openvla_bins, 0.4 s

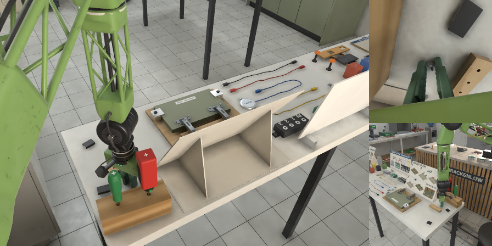R -165 191 953, 3 78 63, -89 -27 38, 18. Base. Camera 776, 3 -75 -66

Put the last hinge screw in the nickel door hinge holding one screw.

128 129 129 128 128 128 0 128 128 128
